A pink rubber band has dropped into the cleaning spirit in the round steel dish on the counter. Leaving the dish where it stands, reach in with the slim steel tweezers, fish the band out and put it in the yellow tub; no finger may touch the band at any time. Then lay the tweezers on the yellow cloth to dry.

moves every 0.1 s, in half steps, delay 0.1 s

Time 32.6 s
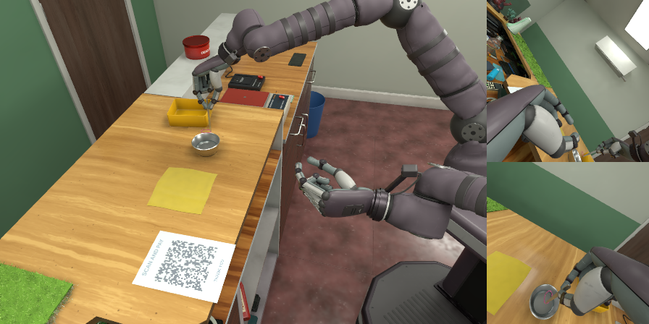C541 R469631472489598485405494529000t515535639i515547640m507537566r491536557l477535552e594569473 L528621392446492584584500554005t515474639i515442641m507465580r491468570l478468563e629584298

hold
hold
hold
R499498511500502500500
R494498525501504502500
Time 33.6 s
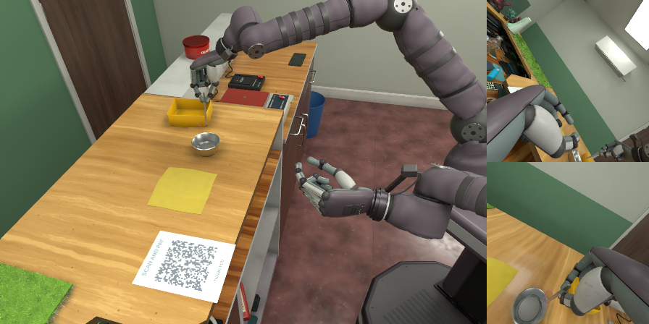C541 R465630483486598487407491535000t515535639i515547640m507537566r491536557l477535552e591572475 L528621392446492584584500554005t515474639i515442641m507465580r491468570l478468563e629584298

R462502625507520515500
R464506621507520515500
R466512611506520513500
R473522588506516511500
R480534567505514509500
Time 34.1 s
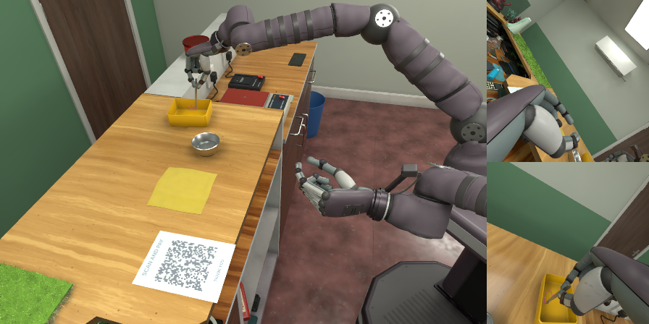C541 R456632508475597494414481547000t515535639i515547640m507537566r491536557l477535552e585582479 L528621392446492584584500554005t515474639i515442641m507465580r491468570l478468563e629584298

R490550542503510508500
R496558521505508506500
R501562504
R503554500502504503500e497506502
R504542499e498508504 Le496510495
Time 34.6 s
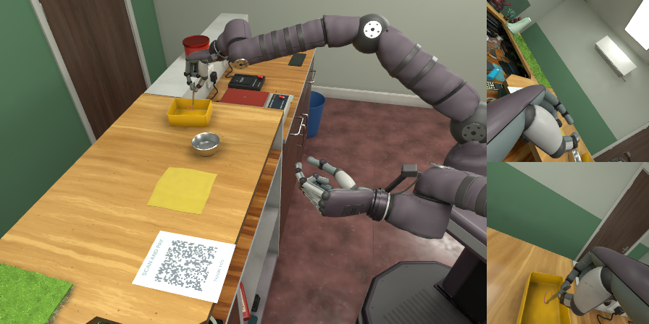C541 R453642517471596499418476552000t515535639i515547640m507537566r491536557l477535552e581587479 L528621392446492584584500554005t515474639i515442641m507465580r491468570l478468563e629584298

R504530499
R504516499
hold
hold
hold
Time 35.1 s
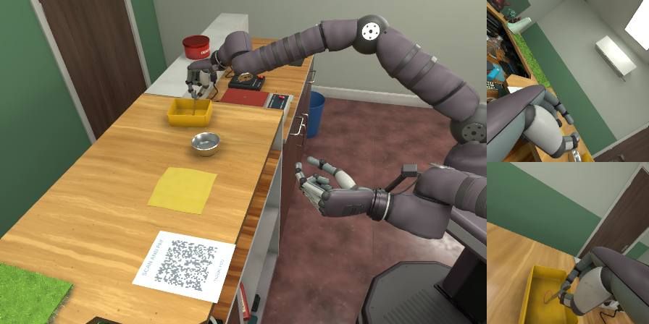C541 R453649517470595499419475553000t515535639i515547640m507537566r491536557l477535552e581588480 L528621392446492584584500554005t515474639i515442641m507465580r491468570l478468563e629585297

Rt502510497i502489495m500501499r500501500
Rt501507498i501492497
Rt501505499i501494498
Rt500504499i500496498m500499502r500499502l500500501
Rt500503499i500496498m500499504r500498503l501499503
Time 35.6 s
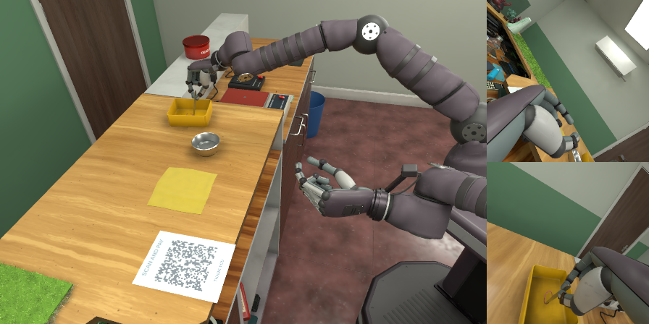C541 R453649517470595499419475553000t515534639i515548641m507538565r491537557l477535552e581588480 L528621392446492584584500554005t515474639i515442641m507465580r491468570l478468563e629585297

Rt500503499i500497498m500498505r500498504l501498504
Rt501502499i501498499m499499505r500498504
R503492498m499499504r500499504l500499503
R503482498m500500504r500499503l500499503
R503470498t500502500m500500503r500499503
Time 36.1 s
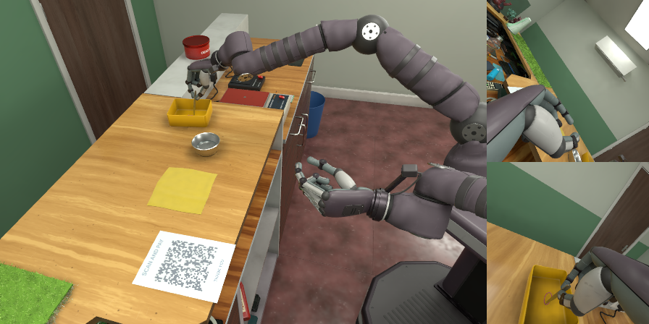C541 R453649517470595499419475553000t515534639i515549641m507535572r491534563l478533556e581588480 L528621392446492584584500554005t515474639i515442641m507465580r491468570l478468563e629585297

R504452499m500500503l500499502
R504438499i500498500r500500502
R504428499t500502500m500500502l500500501
R504428499r500500501
R504440499l500500501
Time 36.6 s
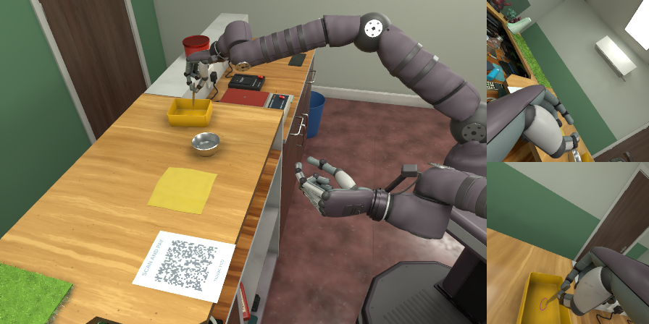C541 R453640517470595499419475553000t515533640i515549641m507535576r491533567l478532559e582586479 L528621392446492584584500554005t515474639i515442641m507465580r491468570l478468563e629585297

R504454499i500498499
R503472498
hold
hold
Rm500500501r500500501
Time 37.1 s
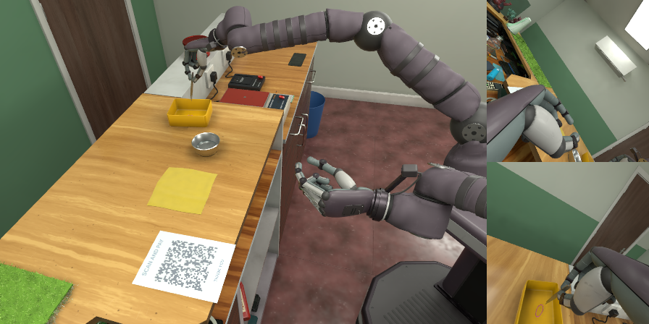C541 R453631517470595499419475553000t515533640i515549641m507535576r491533567l478532560e582585478 L528621392446492584584500554005t515474639i515442641m507465580r491468570l478468563e629585297

hold
hold
R503498488503498500500i500497499r500500499
R502500473504496499500t500503499m500500499l500500499
R500502446509490498500i500496499m500500498
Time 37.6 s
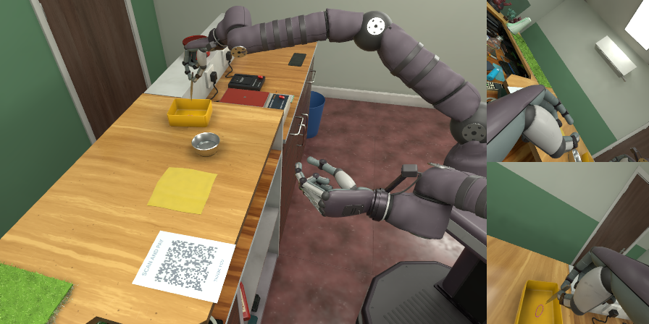C541 R453631517470595500419475553000t515533640i515549641m507535577r491533568l478532560e582585478 L528621392446492584584500554005t515474639i515442641m507465580r491468570l478468563e629585297

R499506422510486497500r500500499e506478485
R496508393516480495500
R497512377518476493500
R495512366519474492500
R496514363518474491500
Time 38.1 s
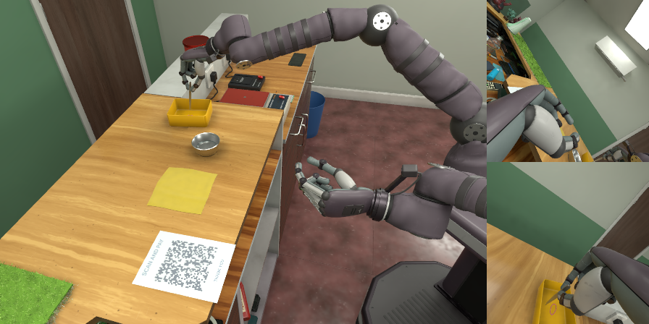C541 R452633501473596505413473542000t515533640i515548641m507535575r491533566l478532559e583579474 L528621392446492584584500554005t515474639i515442641m507465580r491468570l478468563e629585297

R494514361518474491500
R494516361519474492500e485494468
R496514363521472491500e482500468
R497514362521472491500e479504468
R497514362519472492500
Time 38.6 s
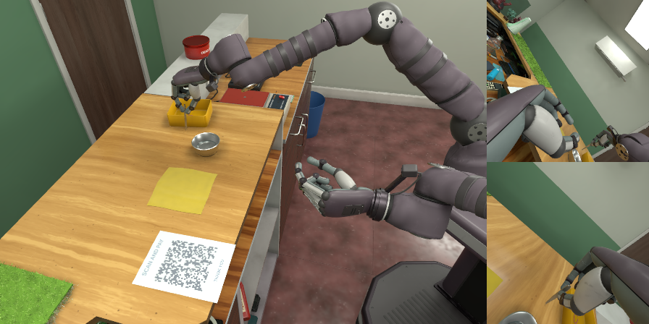C541 R450637474477596513406474521000t515533640i515548641m507535575r491533566l478532559e582576467 L528621392446492584584500554005t515474639i515442641m507465580r491468570l478468563e629585298

R496514360519474492500
R497516364519474492500
R496518370519474492500
R497526387519474492500
R497536410517476492500
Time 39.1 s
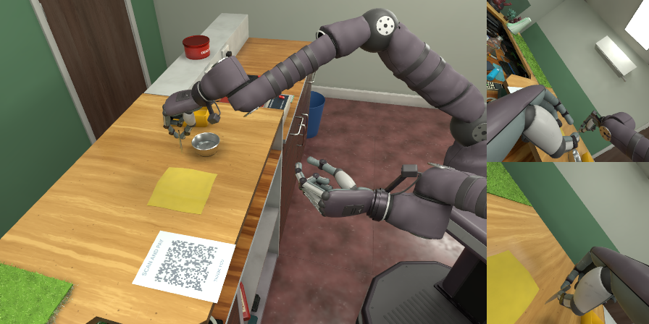C541 R449640446479595523402479499000t515533640i515548641m507535575r491533566l478532559e576578459 L528621392446492584584500554005t515474639i515442641m507465580r491468570l478468563e629585298

R500542439515478493500
R501546463513482494500
R503540482510486497500
R504530489506492498500e488518502
R506520485504496499500
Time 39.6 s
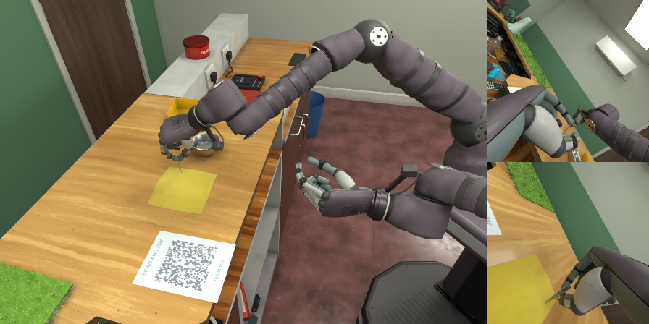C541 R448649434480593530403485483000t515533640i515548641m507535575r491533566l478532559e572582454 L528621392446492584584500554005t515474639i515442641m507465580r491468570l478468563e629585298

R508518475
R510522461506500501500
R513528452507500502500
R511538450507500502500
R512546454507500502500
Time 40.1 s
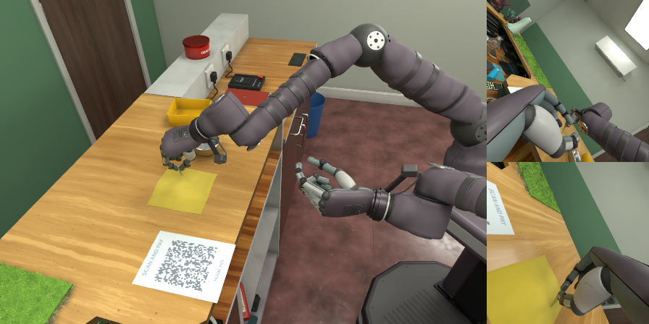C541 R449654429480592533403486481000t515533640i515548641m507535575r491533566l478532559e570583452 L528621392446492584584500554005t515474639i515442641m507465580r491468570l478468563e629585298

R510552461507502502500
R508554468507502502500
R506548475507502502500
R505538483
R503522490503500500500
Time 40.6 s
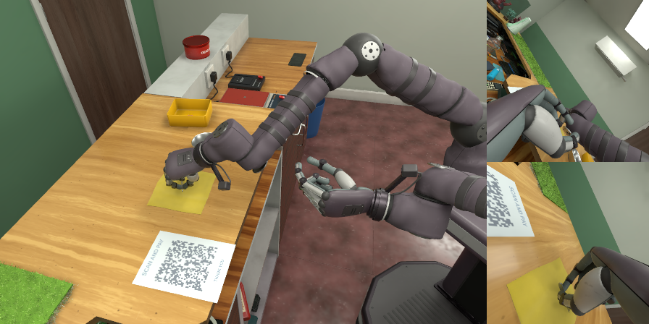C541 R451664421479590538403485481000t515533640i515548641m507535575r491533566l478532559e567587448 L528621392446492584584500554005t515474639i515442641m507465580r491468570l478468563e629585298

hold
hold
hold
R504498499
hold
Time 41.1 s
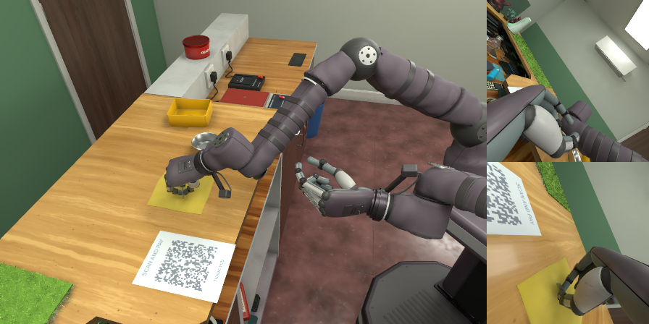C541 R450668420479590539403486481000t515533640i515548641m507535575r491533566l478532559e566589447 L528621392446492584584500554005t515474639i515442641m507465580r491468570l478468563e629585298

Rt500502500i500498499
R503494500t501500500i500499500
Rt500498500i500502500
Rt500496500i500504500
R503494498t500493499i500509499m500500501r500500501l500500501
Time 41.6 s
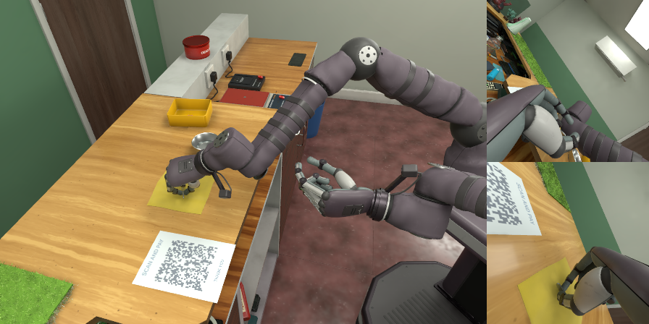C541 R451668420479590539403486481000t515532640i515549642m507535575r491533566l478532559e566589448 L528621392446492584584500554005t515474639i515442641m507465580r491468570l478468563e629585298

R503490498t500495500m500500503r500500502l500500502
R506482495t500499500i500504500r500499503l500500502
R508474494m499500503l500500502
R513462497t500489500i500511500r500500502
R521450504t500487500i500513500r500500501
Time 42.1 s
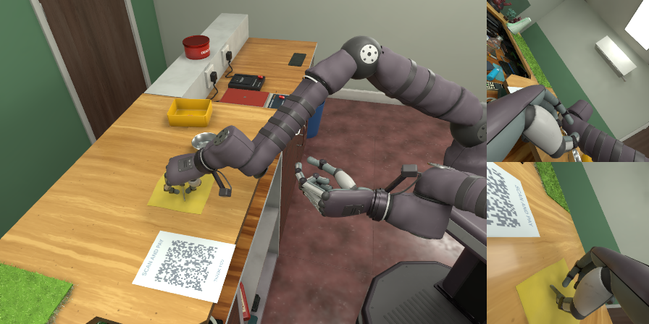C541 R451666420479590539403486481004t515527640i515557641m507535579r491532569l478532562e566588447 L528621392446492584584500554005t515474639i515442641m507465580r491468570l478468563e629585298

R533438519e530458522
R544424536e545446534
R554416552
R560412562
R561414564
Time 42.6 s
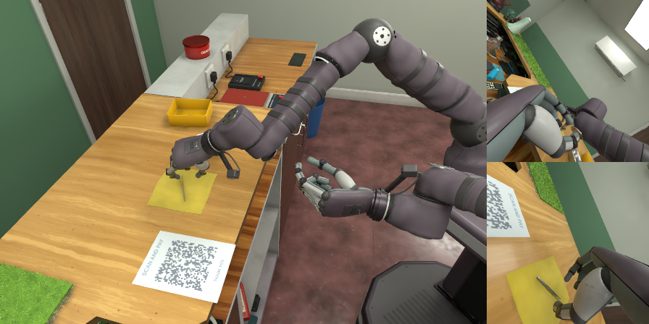C541 R457653425479590539403485481023t515514640i515570641m506535580r491532570l478532562e574578452 L528621392446492584584500554005t515474639i515442641m507465580r491468570l478468563e629585298

R557420562
R547434549
R536450538 L502498499
R523466523
R514482512
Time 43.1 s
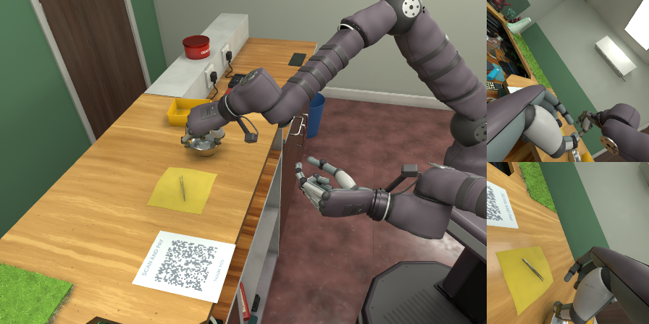C541 R467638436479590539403485481023t515514640i515570641m506535580r491532570l478532562e587566457 L528621392446492584584500554005t515474639i515442641m507465580r491468570l478468563e629586298

hold
hold
hold
hold
hold
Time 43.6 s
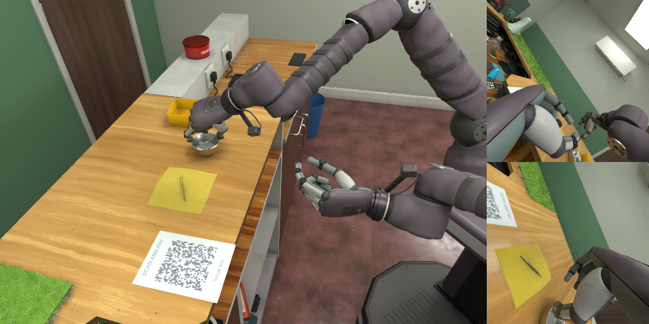C541 R469637438479590539403486481023t515514640i515570641m506535580r491532570l478532562e589564458 L528621392446492584584500554005t515474639i515442641m507465580r491468570l478468563e629586298

hold
hold
hold
hold
hold
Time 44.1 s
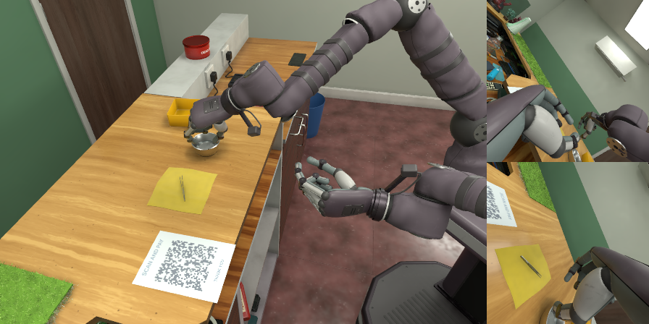C541 R469636438479590539403486481023t515514640i515570641m506535580r491532570l478532562e589564458 L528621392446492584584500554005t515474639i515442641m507465580r491468570l478468563e629586298

hold
hold
hold
hold
hold
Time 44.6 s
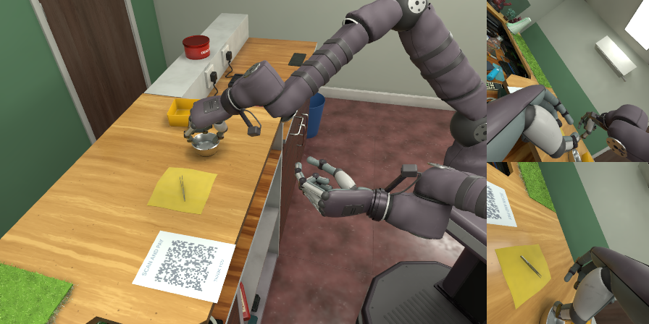C541 R469637438479590539403486481023t515514640i515570641m506535580r491532570l478532562e589564458 L528621392446492584584500554005t515474639i515442641m507465580r491468570l478468563e629586298

hold
hold
hold
hold
hold
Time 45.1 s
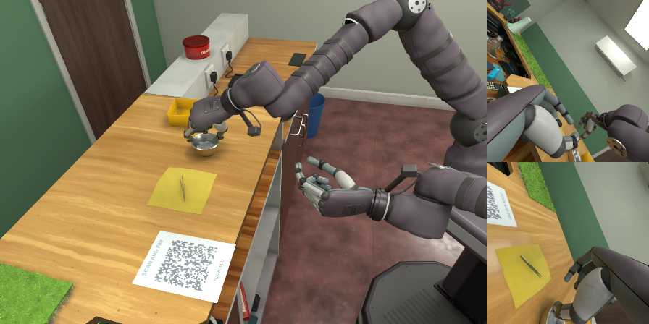C541 R469637438479590539403486481023t515514640i515570641m506535580r491532570l478532562e589564458 L528621392446492584584500554005t515474639i515442641m507465580r491468570l478468563e629586298

done
